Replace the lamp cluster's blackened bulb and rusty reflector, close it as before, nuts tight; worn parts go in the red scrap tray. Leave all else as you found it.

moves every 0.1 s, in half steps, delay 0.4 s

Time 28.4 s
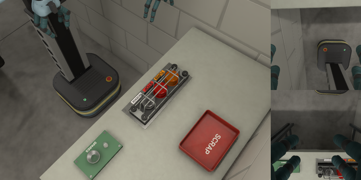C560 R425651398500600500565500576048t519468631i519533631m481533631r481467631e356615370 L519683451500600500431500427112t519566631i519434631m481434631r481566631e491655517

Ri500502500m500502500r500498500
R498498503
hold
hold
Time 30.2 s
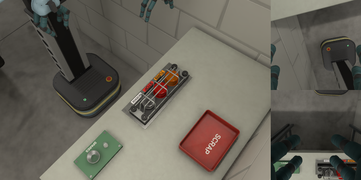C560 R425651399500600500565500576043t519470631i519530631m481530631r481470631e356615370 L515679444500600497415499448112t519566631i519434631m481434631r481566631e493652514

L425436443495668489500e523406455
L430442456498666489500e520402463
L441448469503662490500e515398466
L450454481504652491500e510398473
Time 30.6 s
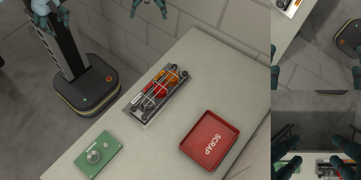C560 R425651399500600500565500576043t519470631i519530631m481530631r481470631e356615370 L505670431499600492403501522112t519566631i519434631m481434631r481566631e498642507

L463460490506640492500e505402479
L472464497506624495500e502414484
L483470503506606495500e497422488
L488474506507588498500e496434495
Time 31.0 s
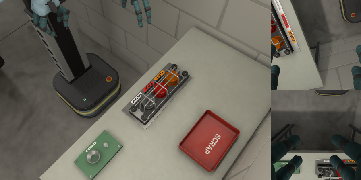C560 R425651398500600500565500576043t519470631i519530631m481530631r481470631e356615370 L494660422499600492461507592112t519566631i519434631m481434631r481566631e501627500

L494480508506568499500e495446496
L498484506503548500500e495460496
L499490504503530500500
hold
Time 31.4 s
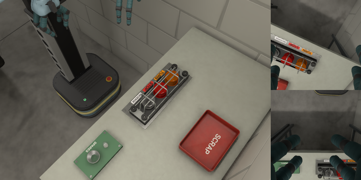C560 R425651398500600500565500576043t519470631i519530631m481530631r481470631e356615370 L488654421499600497535503594112t519566631i519434631m481434631r481566631e502612497

hold
hold
hold
hold
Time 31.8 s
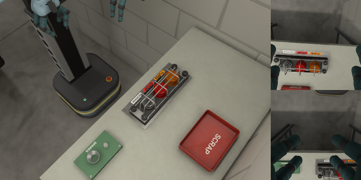C560 R425651398500600500565500576043t519470631i519530631m481530631r481470631e356616370 L488652421500600500563500578112t519566631i519434631m481434631r481566631e501604497

hold
L498498506
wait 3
Lt500498500i500502500m500502500r500497500
L499500504498502499500t500488500i500512500m500512500r500488500
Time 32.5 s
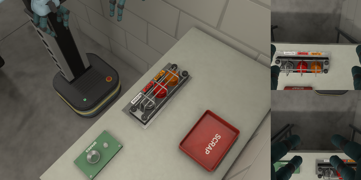C560 R425651398500600500565500576043t519470631i519530631m481530631r481470631e356616370 L488651422500600500565500576112t519566631i519434631m481434631r481566631e501604497

Lt500488500i500512500m500512500r500488500
Lt500489500i500511500m500511500r500489500
Lt500489500i500511500m500511500r500489500
Lt500489500i500511500m500511500r500489500
Lt500489500i500511500m500511500r500489500
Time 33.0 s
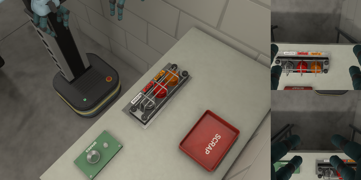C560 R425651398500600500565500576043t519470631i519530631m481530631r481470631e356616370 L488651422500600500565500576102t519559632i519440632m481440632r481559632e501604497

Lt500489500i500511500m500511500r500489500
Lt500489500i500511500m500511500r500489500
Lt500490500i500511500m500511500r500489500
Lt500495500i500505500m500505500r500495500
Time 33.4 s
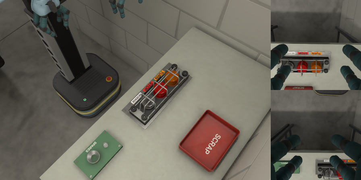C560 R425651399500600500565500576043t519470631i519530631m481530631r481470631e356616370 L488651422500600500566500575075t519545631i519453631m481453631r481546631e501604498

Lt500497500i500505500m500505500r500495500
Lt500495499i500507499m500507499r500493499
R499502502 L499502502t500498499i500502499m500502499r500498499
R499512502e500508500 L499512502t500501500i500501500m500501500r500499500e500512497
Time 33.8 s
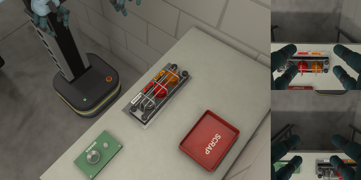C560 R425651398500600500565500576043t519470631i519530631m481530631r481470631e356616370 L488651422500600500566500576050t519532631i519466632m481466632r481534632e501604498

R499526502e500522500 L498526503t500502500r500501500e500526497
R499540502e502536501 L498540503e500542497
R499552502e500548500 L498554503e500550497
R499556502e502552501 L499556502e500554497
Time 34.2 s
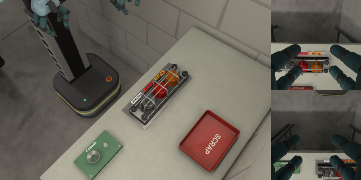C560 R425651398500600500565500576043t519470631i519530631m481530631r481470631e356616370 L488652422500600500566500576042t519528631i519470631m481470631r481529631e501604498

R498552503e502550501 L499552502e498550499
R499552504e503552500 L500552503e500552497
R499548504e503550500 L499548504e498552499
R499554504e503556500 L499554504e500556497
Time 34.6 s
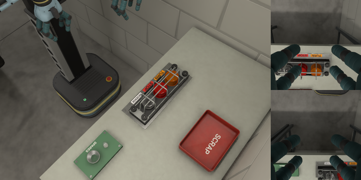C560 R425658398500600500565500576043t519470631i519530631m481530631r481470631e356620370 L488659422500600500566500576044t519530631i519470631m481470631r481530631e501609498

R499552502e503554500 L498552503e500554497
R499554502e503554500 L499554502e500554497
R499550502e503552500 L499550502e500552497
R499548502e503550500 L499548502e500552497
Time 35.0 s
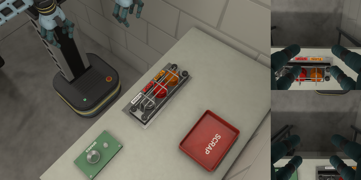C560 R425667398500600500565500576043t519470631i519530631m481530631r481470631e356629370 L488667422500600500566500576044t519530631i519470631m481470631r481530631e501618498

R498548503e503550500 L499548502e500550497
R498546503e503548500 L499546504e500550497
R498550503e503552500 L499550504e498552499
R499552502e503556500 L499552504e498556499
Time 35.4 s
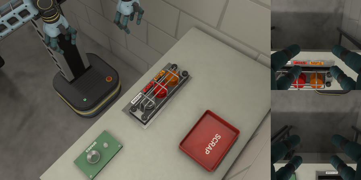C560 R425676398500600500565500576043t519470631i519530631m481530631r481470631e356638370 L488676422500600500566500576044t519530631i519470631m481470631r481530631e501627498

R500556503e503558500 L499556502e500558497
R500550503e504554501 L499550502e500554497
R500544503e503546500 L499544502e500546497
R499538502e503542500 L499538502e500542497
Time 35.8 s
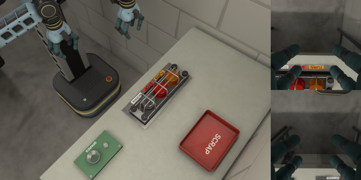C560 R424684399500600500565500576043t519470631i519530631m481530631r481470631e356646370 L488685422500600500566500576044t519530631i519470631m481470631r481530631e501635498

R499528502e503536500 L499528502e497536498
R499516502e503522500 L499516502
Re503512500
hold
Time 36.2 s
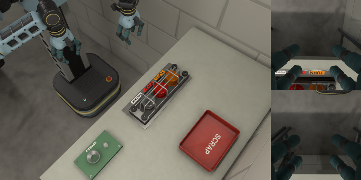C560 R425693399500600500565500576043t519470631i519530631m481530631r481470631e356655370 L488693422500600500566500576044t519530631i519470631m481470631r481530631e501644498

hold
hold
hold
B502499502
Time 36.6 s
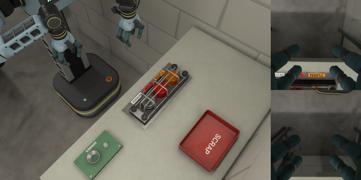C560 R425695398500600500565500576043t519470631i519530631m481530631r481470631e356659370 L488696422500600500566500575044t519530631i519470631m481470631r481530631e501648497

B508495506
B518490513
L501502498 B527485520
B536481527
B543477532
B549474536
